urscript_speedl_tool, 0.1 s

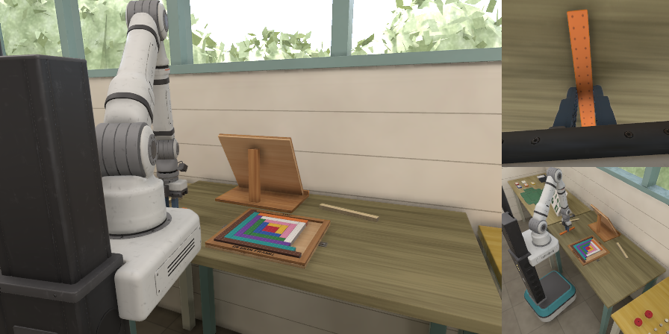R -273 413 1036, 0 100 0, 95 0 -30, 19. Base. Camera 440, 0 24 97, 100 2 0

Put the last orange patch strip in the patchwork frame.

speedl(in_tool([-0.001, 0.058, -0.077, 0.00, 0.00, 0.05]), a=5)
rq_move(254)
set_base([0.000, 0.000, 0.00])
